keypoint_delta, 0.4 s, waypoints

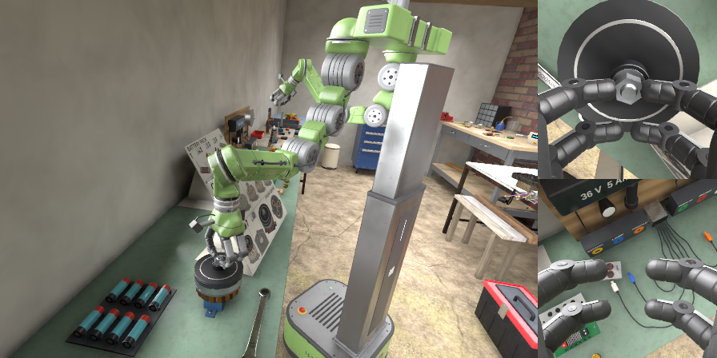R 52 165 1611, -50 78 37, 59 -1 81, 27, tips 18 -21 131, 18 21 130, -18 21 131, -18 -22 131. L -76 452 582, 0 100 0, -63 0 78, 15, tips 19 16 131, 18 -15 131, -18 -10 129, -18 11 129. Base. Camera 564, 3 36 93, 100 -8 0

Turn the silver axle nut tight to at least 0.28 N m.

R501500500i500500500m500500499r500500500 L502500496513500491487500509t500499499i500504498m500499501r500502501 B500500500
